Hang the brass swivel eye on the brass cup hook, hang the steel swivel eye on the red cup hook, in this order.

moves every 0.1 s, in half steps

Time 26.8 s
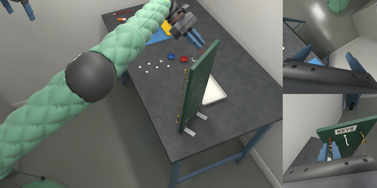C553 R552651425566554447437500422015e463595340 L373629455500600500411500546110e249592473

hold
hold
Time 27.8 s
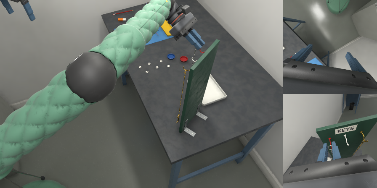C553 R553652425566553447437500422015e463596340 L374629455500600500411500546110e249592473

R499508496493500490500
R499506498486500484500e504528538
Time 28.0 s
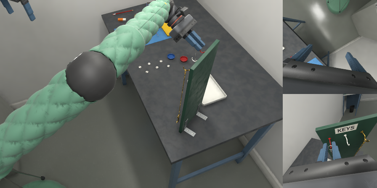C553 R553653425567550446437500422015e463596341 L374629455500600500411500546110e249592473

R497504497481500478500e509538540
R497504497480500474500
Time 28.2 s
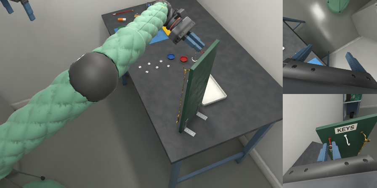C553 R553654424572538442437500422015e464598342 L373629455500600500411500546110e249592473

R496502499479500471500
R496498499477500471500
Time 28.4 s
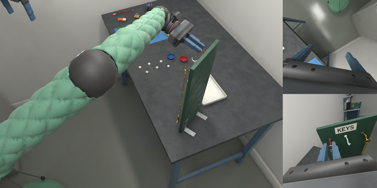C553 R553655424575526439437500422015e463598345 L374629455500600500411500546110e249593473

R496498499477500473500e500534552
R497498497479500473500e509544542
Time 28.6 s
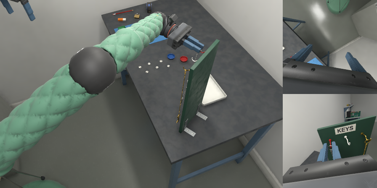C553 R553655425577513438437500422015e462600348 L373629455500600500411500546110e249592473

R500500494479500471500
R502502494479500473500
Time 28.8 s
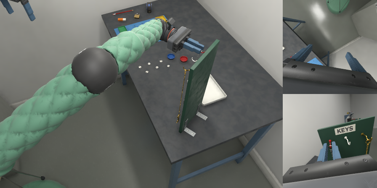C553 R554656424578500437437500422015e463602350 L374629455500600500411500546110e249593473

R499500498480500476500e496532551
R496500499487500482500
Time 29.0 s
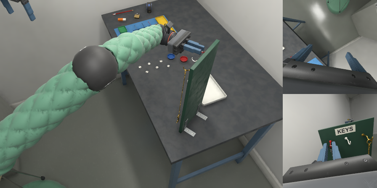C553 R554656424577489438437500422015e462603354 L374629455500600500411500546110e249592473

R497500497493500490500
R497498497497500495500
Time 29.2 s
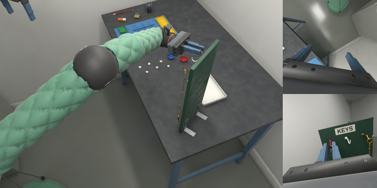C553 R554657424577486438437500422015e462604355 L374629455500600500411500546110e249592473

hold
hold
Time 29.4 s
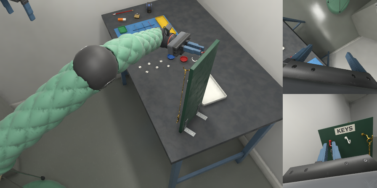C553 R554657424577486438437500422015e462604355 L373629455500600500411500546110e249592473

hold
hold
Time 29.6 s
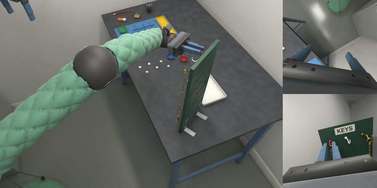C553 R554657424577486438437500422015e462604355 L374629455500600500411500546110e249592473

hold
hold
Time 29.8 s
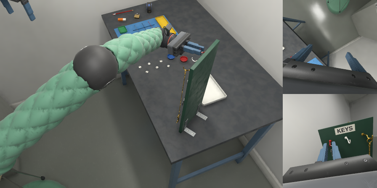C553 R554657424577486438437500422015e462604355 L374629455500600500411500546110e249593473

hold
R497494497
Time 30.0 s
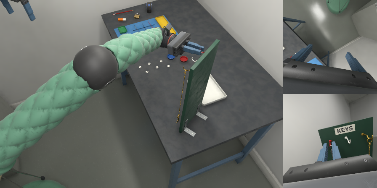C553 R554657424577486438437500422015e462604355 L374629455500600500411500546110e249593473

hold
hold
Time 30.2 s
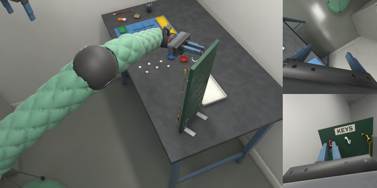C553 R554657424577486438437500422015e462604355 L374629455500600500411500546110e249592473

R496496499500500500515
hold
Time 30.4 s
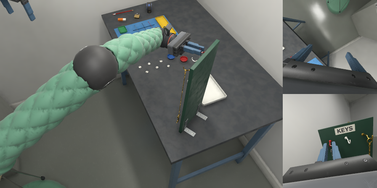C553 R554657424577486438437500422018e462604355 L374629455500600500411500546110e249592473

hold
hold
